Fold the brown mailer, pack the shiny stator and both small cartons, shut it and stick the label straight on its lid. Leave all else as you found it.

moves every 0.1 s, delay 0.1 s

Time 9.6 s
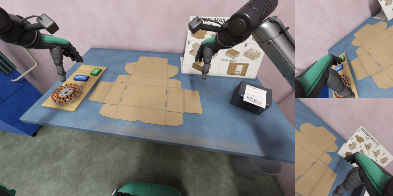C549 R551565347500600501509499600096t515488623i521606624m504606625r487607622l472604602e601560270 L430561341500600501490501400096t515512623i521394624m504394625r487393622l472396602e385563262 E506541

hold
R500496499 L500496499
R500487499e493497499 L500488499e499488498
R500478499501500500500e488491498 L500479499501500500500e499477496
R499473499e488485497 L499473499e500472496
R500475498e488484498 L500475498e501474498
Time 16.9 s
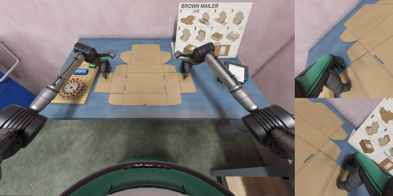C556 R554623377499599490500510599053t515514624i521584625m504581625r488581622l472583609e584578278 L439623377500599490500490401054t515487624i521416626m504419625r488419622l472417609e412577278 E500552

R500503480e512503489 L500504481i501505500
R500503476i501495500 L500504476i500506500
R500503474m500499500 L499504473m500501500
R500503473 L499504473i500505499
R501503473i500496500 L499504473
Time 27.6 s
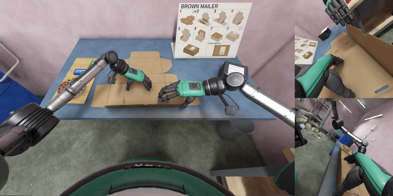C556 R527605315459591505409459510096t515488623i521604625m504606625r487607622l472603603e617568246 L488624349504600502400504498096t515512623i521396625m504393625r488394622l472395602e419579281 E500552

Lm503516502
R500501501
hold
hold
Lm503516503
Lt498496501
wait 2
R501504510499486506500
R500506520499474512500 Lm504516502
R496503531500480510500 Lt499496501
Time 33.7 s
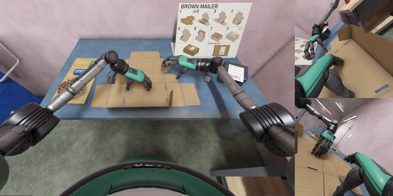C556 R533615374439577521427436524096t513486622i521604625m504606625r488607622l472603603e582578281 L488624349504600502400504500096t515511622i521396625m504394625r488394622l472395602e419579281 E500552

R497497500t503505502
R498494500t504506502 Lt503496501
R498494501t504507502 Lm502513502
R497497501t505508503
Rt505508503
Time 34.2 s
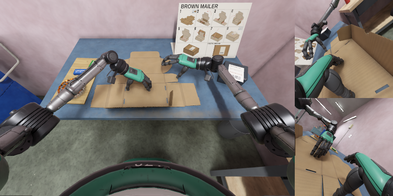C556 R532613374440577521427436524096t513484621i521604625m504606625r488607622l472603603e583578280 L487624349504600502400504500096t515511622i521396625m504394625r488394622l472395602e419579281 E500552

Rt505509503
Rt505510503
Rt506510503
R496497500t506511504
R494493500t506511504 Lm502512503
R492490500t506512504
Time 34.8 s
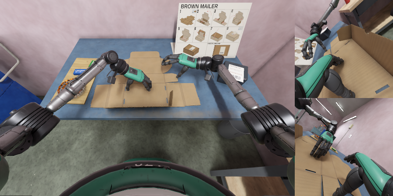C556 R532612374440577521427436524096t514485622i521604625m504606625r488607622l472603603e583577280 L487624349504600502400504500096t516511622i521396625m504394625r488394622l472395602e419579281 E500552

R490488501t507513504
R488487500
R485486500t507514504e504500499 Lm501511502
R487487501t498496499
R485487501t495492498
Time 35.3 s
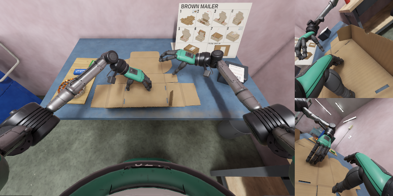C556 R528605374439577521427436524093t520497626i521604625m504606625r488607622l472603603e585577279 L488624349504600502400504500096t516510622i521396625m504394625r488394622l472395602e419579281 E500552

R483489501t495491498 Lt502497501
R482491501
R481494501 Lm502510502
R481497501
R492493501 Lm502510503
